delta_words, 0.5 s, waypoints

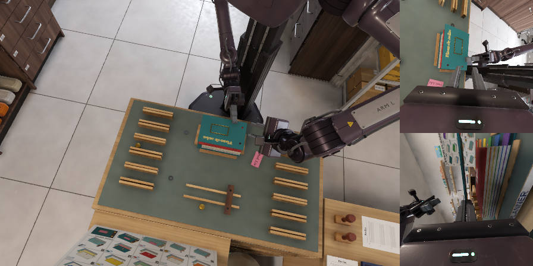R 182 906 452, 2 1 -100, 0 100 1, 2. L 219 780 358, -37 75 55, 17 -53 83, 26. Base. Camera 988, 5 91 40, 100 -6 0

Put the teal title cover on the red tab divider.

R right 2 down 18 near 1 tipaway 0 close 2 L right 0 tipaway 0 B500500500
